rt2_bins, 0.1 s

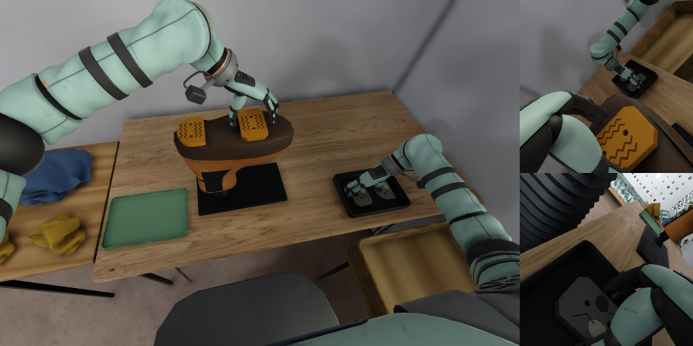R 378 -415 18, 0 0 -100, 1 100 0, 65, tips 13 0 105, 18 78 106, 3 79 106. L 475 -83 292, 0 0 -100, 2 100 0, 72, tips 12 3 104, 18 -82 105, 4 -81 106. Base. Head -12 50. Camera 131 -18 619, 53 -13 -84, -21 -98 2

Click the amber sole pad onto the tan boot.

0 128 128 133 128 128 128 47 128 128 128 128 128 128 128 128 128 128 128 132 128 128 128 39 128 128 128 128 128 128 128 128 128 128 128 128 128 128
